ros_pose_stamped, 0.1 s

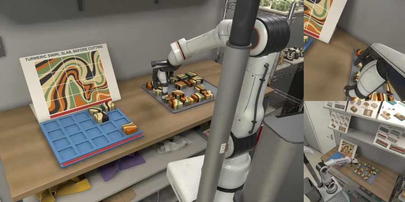R 552 88 95, 0 2 -100, 100 3 0, 52, tips 21 16 177, 21 117 178, 9 62 105, -14 57 94, -31 55 84. Base. Camera -507 507 724, 80 -29 -52, -32 -95 4
pose: {position: {x: 0.5520, y: 0.0877, z: 0.0947}, orientation: {x: -0.696, y: -0.718, z: -0.009, w: 0.007}}
gripper: {position: 0.0524}
thumb: {thumb_x: 0.0211, thumb_y: 0.0157, thumb_z: 0.1768}
index: {index_x: 0.0213, index_y: 0.1173, index_z: 0.1779}
middle: {middle_x: 0.0086, middle_y: 0.0615, middle_z: 0.1049}
ring: {ring_x: -0.0138, ring_y: 0.0572, ring_z: 0.0939}
little: {little_x: -0.0306, little_y: 0.0553, little_z: 0.0843}
base: {forward: 0.0000, left: 0.0000, turn_left: 0.000}

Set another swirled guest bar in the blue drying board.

pose: {position: {x: 0.5501, y: 0.0352, z: 0.0937}, orientation: {x: -0.754, y: -0.657, z: -0.001, w: 0.000}}
thumb: {thumb_x: 0.0209, thumb_y: 0.0154, thumb_z: 0.1768}
index: {index_x: 0.0213, index_y: 0.1172, index_z: 0.1779}
middle: {middle_x: 0.0086, middle_y: 0.0618, middle_z: 0.1043}
ring: {ring_x: -0.0138, ring_y: 0.0573, ring_z: 0.0939}
little: {little_x: -0.0302, little_y: 0.0560, little_z: 0.0836}
base: {forward: -0.0001, left: 0.0001, turn_left: 0.000}
